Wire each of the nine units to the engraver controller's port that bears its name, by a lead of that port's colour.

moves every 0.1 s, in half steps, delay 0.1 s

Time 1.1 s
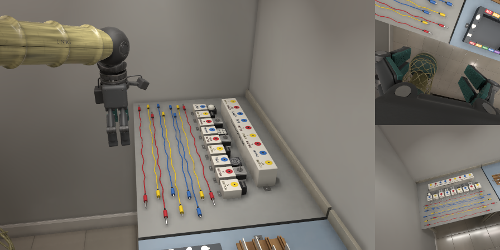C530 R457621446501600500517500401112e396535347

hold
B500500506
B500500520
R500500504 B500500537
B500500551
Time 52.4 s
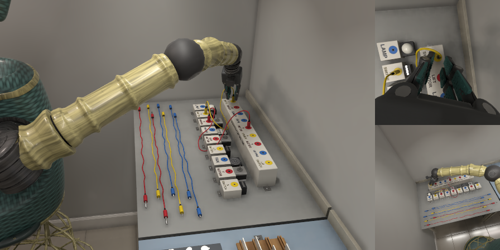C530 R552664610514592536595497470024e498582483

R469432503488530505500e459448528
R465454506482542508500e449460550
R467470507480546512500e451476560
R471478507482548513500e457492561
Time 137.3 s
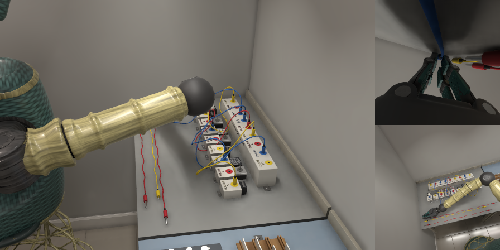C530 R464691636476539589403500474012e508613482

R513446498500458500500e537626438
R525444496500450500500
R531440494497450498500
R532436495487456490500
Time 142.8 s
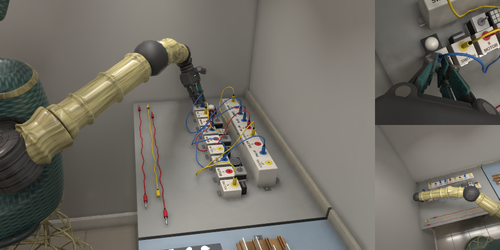C530 R516685626535592481448502415012e473599524

hold
hold
R500496500500500500512
hold
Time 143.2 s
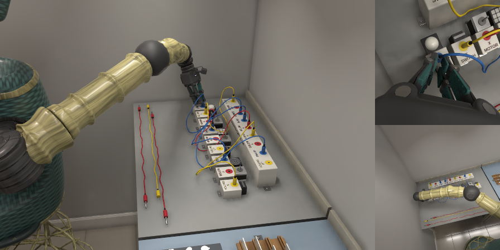C530 R516685626534592481448502415012e473598524

hold
hold
R498494499
R498478499
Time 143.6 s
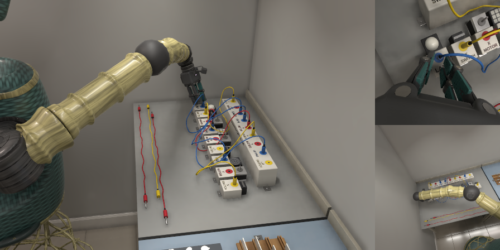C530 R516685626534592481448502415024e473598524

R497450498
R490420497e494456485
R480406496507508508500e505452475
R472414493515518522500e519458462
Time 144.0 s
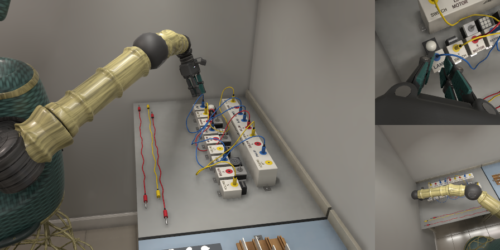C530 R513669626532593482446503416024e473589520

R468432491522526531500e533468452
R471450491524528534500e543478444
R467464489529528534500e554482432
R463472489532528534500e557482422
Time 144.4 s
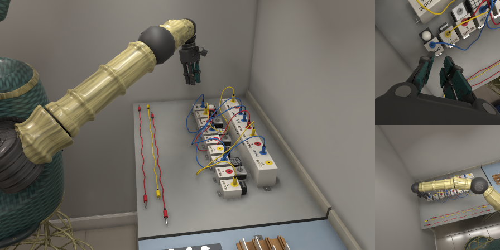C530 R506657624507600496430502428024e481583508

R459476487533528532500e558484413
R454482484534528530500e559488407
R451490482536528529500e560492401
R447496480538528526500e555494398
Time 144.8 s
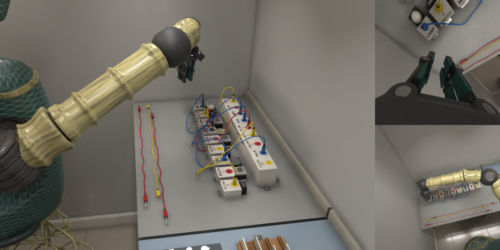C530 R496653620486596526415502447024e493579489

R444502478539528524500e550496397
R439508478540528522500e537490404
R439516478541528521526e516466417
R438524475542528519500e492444436
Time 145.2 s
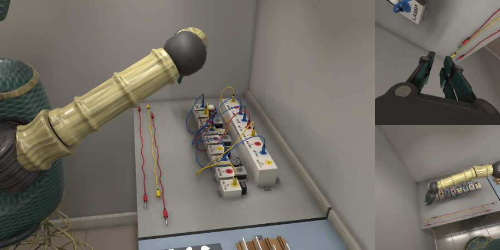C530 R484654616481583552407502464028e500575470

R441528474541526516500
R445534476539522512500
R448538478538518510500
R446552477539514508500e457456536
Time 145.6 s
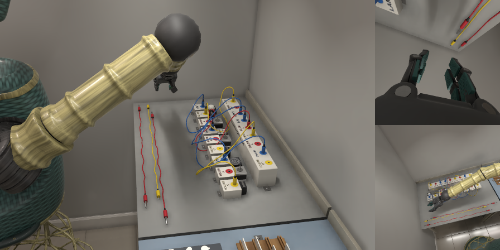C530 R473661610485561577402500481050e492560466

R446564477539510508500e498514533
R461580480532506504500e542572519
R469590485523502504500e571616505
R478578490512500502500e562608500
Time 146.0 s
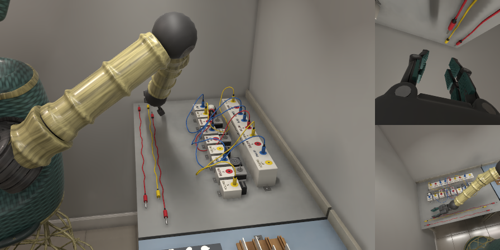C530 R463680606487540591401500486050e498572471

R489554496e534568505
R494528499e513528505
R497510501500500500500e503510504
hold
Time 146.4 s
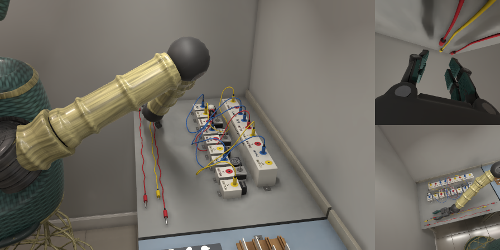C530 R462685606487539591401500486050e502581472

hold
hold
hold
R501506507500500500470
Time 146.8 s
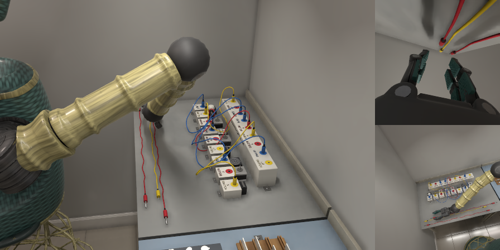C530 R462685606487539591401500486050e502580472

R501512514
R502524517
R500532516
R500532509
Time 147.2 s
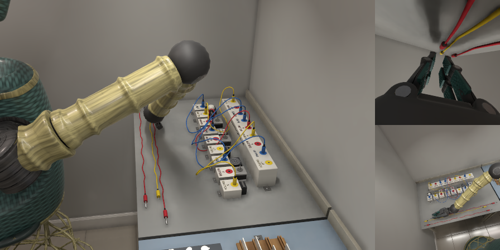C530 R462690609487539591401500486020e503585475

R503522504
R504512500
R509504500
R512500502
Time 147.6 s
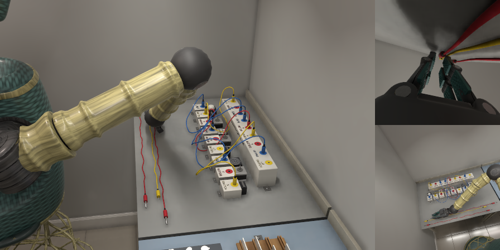C530 R464693610487539591401500486020e504589476

R512500502
R512500502
R511502501498498499500e502500497
R500504496
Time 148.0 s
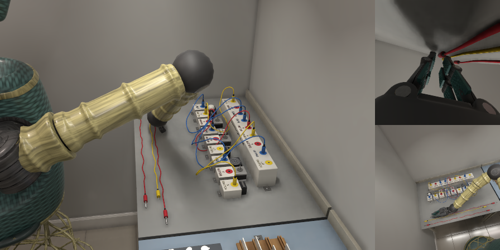C530 R466693610486539591401500485020e505590474

R491506491500500500500
R491508491
R497508494500500500480
R499506497
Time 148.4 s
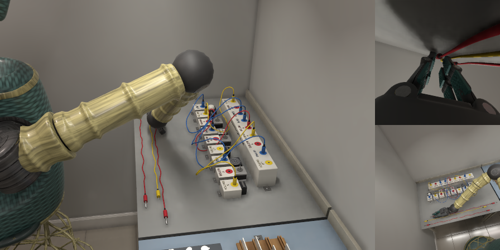C530 R465694608487539591401501485015e505590474

hold
hold
R501502498
R501490498499498502500
R502476497499494502500
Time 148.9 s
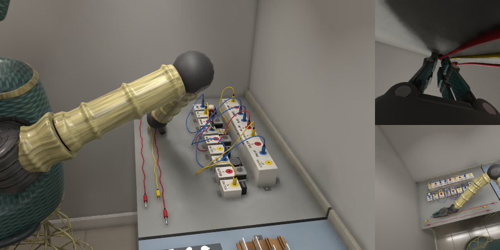C530 R465694608486539591401500485012e506591473

R505468496500486500500
R507470495500478500500
R507472495500474500500
R510474494500474500500
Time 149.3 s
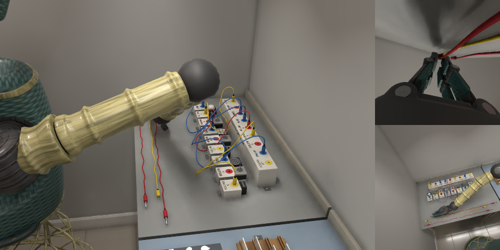C530 R466687607473540588404500471012e513601460

R513476493502476501500
R517480491502478501500
R517482489502480501500
R515480490502480501500
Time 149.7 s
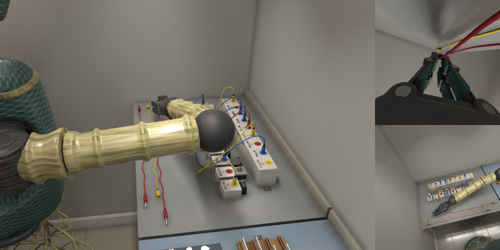C530 R469682605459540582411500455012e520633444

R514478492500478500500e499578481
R522466485497468498500e497554494
R535450474493458496500e497528505
R552436460482466488500e503458504
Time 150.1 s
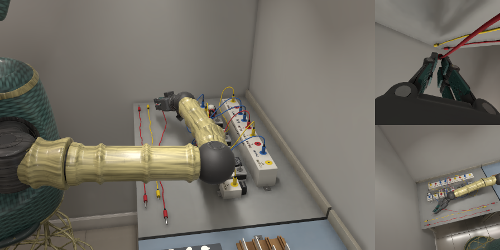C530 R475675601442543569423500436012e520645442

R562428450472482476500
R569426442466492467500e500350491
R572432440461494462500e491350495
R579444436460496462500e483358497
